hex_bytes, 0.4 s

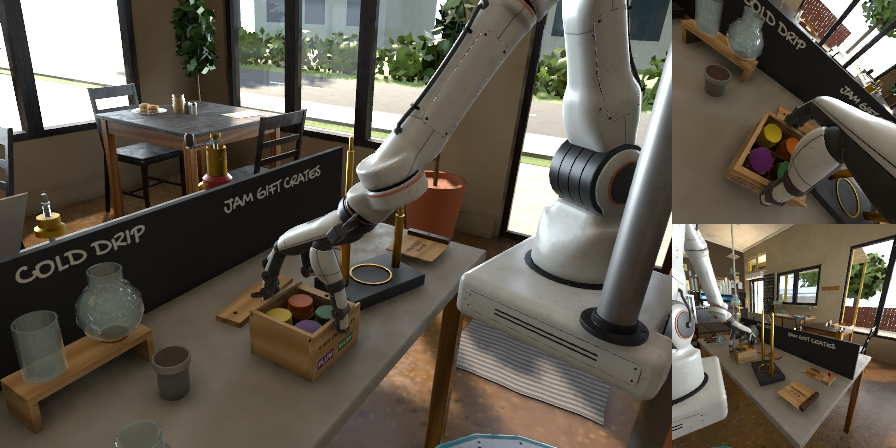R -34 460 735, 0 100 0, -82 0 57, 128, tips 20 -8 177, 34 142 178, 9 141 178, -14 58 81, -31 58 74. Base. Camera 1322, 1 38 92, 100 -4 0

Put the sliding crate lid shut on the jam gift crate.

86B7CA7FF7FF7F996B2B18008008008008008008027F47F97F78167FD7FB80C7EB800800800
